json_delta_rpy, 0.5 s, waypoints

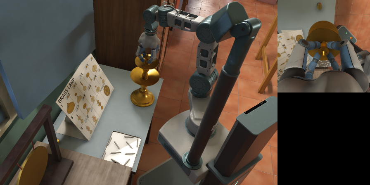R 499 26 325, 0 0 -100, -100 9 0, 33, tips 0 -26 158, 26 0 158, 0 26 157, -26 0 158. Base. Camera -376 748 1217, 55 -43 -72, -56 -83 7

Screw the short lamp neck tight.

{"arm": {"position": {"x": -0.7, "y": -0.6, "z": -0.3}, "rotation": {"roll": 0.2, "pitch": -0.4, "yaw": -1.5}, "grip": 0.14, "thumb": {"thumb_x": 0.0, "thumb_y": 6.0, "thumb_z": 0.0}, "index": {"index_x": -5.0, "index_y": 0.0, "index_z": 0.0}, "middle": {"middle_x": 0.0, "middle_y": -5.0, "middle_z": 0.0}, "ring": {"ring_x": 6.0, "ring_y": 0.0, "ring_z": 0.0}}}
